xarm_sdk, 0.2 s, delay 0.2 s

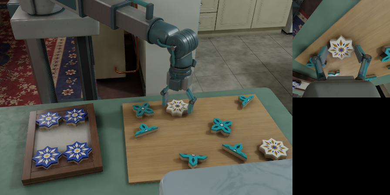R 588 470 26, 0 0 -100, 58 82 0, 78. Camera 1363 269 637, -80 10 -59, 13 99 0
arm.set_servo_cartesian([587.6, 470.3, 26.3, -179.9, 0.2, 144.6])
arm.set_gripper_position(687)

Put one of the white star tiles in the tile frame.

arm.set_servo_cartesian([590.0, 458.9, 54.2, -179.9, 0.2, 144.6])
arm.set_gripper_position(603)
